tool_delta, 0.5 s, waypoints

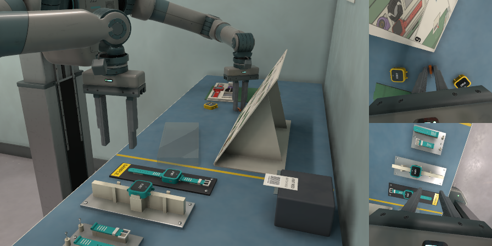R -155 336 719, 0 100 0, -97 -1 24, 57. L 218 458 1296, -1 100 0, -97 -1 -24, 21. Base. Camera 472, 0 38 93, 100 1 0

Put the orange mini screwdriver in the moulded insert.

R500500500 L499500500500500500490 B500500500
